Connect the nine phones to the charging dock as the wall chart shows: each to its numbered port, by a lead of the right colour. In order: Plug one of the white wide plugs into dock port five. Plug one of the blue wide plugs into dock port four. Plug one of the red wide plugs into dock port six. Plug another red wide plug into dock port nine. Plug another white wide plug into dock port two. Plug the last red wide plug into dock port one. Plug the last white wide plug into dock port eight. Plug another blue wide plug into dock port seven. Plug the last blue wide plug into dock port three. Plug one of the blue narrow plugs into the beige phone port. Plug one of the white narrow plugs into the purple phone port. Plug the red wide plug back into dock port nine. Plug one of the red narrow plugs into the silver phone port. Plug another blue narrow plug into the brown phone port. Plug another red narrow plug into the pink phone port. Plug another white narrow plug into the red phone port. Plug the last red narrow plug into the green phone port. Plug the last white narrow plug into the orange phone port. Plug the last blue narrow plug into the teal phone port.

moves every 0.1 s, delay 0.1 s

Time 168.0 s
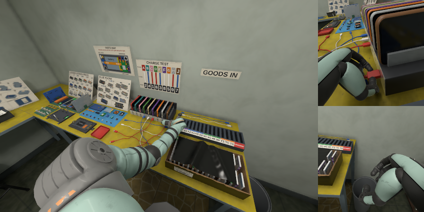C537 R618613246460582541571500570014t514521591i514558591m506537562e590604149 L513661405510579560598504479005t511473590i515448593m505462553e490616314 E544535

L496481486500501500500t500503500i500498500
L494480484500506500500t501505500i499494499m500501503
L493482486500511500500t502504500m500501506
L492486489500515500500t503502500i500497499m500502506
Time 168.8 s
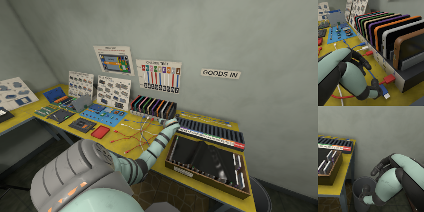C537 R618613246460582541571500570014t514521591i514558591m506537562e590604148 L509650396528580553587503450014t514479590i514442591m505464561e469627302 E544535

L489496493500518500500m500500501e461502497
L489497492499518500500
L488498493499518500500
L488498493499518500500
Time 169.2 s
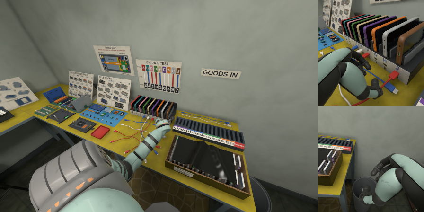C537 R618613246460582541571500570014t514521591i514558591m506537562e590604149 L505649392541580543570503428014t514479590i514442591m505464562e452627301 E544535

L489498493499518500500
L489498493499518499500
L489499492499518499500e459484505
L489500492500518500500
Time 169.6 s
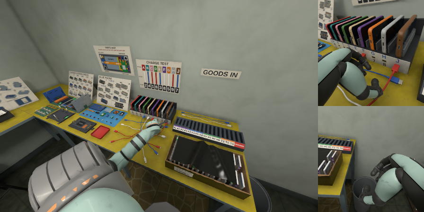C537 R618613246460582541571500570014t514521591i514558591m506537562e590604149 L501649389551581529548502412014t514479590i514442591m505464562e436623302 E544535

L489500493500518500500
L489501493499518500500
L490502493499518500500
L490503494499518500500
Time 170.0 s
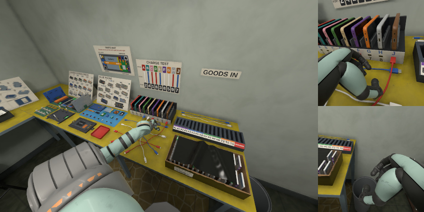C537 R618613246460582541571500570014t514521591i514558591m506537562e590604149 L497650385556581514522502402014t514479590i514442591m505464562e421613305 E544535

L491504494499518500500
L493505494499518500500
L496507494500518500500
L500508495500518500500
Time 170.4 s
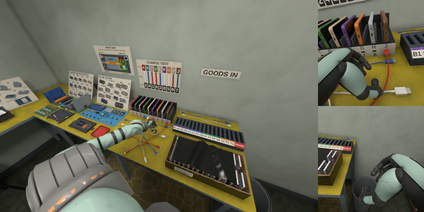C537 R618613246460582541571500570014t514521591i514558591m506537562e591604149 L494652382558582497495501400014t514479590i514442591m505464562e413600312 E544535

L504509496499518500500
L506509496499516500500
L506509498500513501500e513463535
L502504500500508501500e511474525
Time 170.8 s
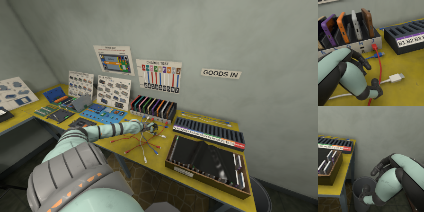C537 R618613246460582541572500570014t514521591i514558591m506537562e591604148 L496658379555582483470500405014t514479590i514442591m505464562e415585326 E544535

Le504489509
L500498498
hold
hold
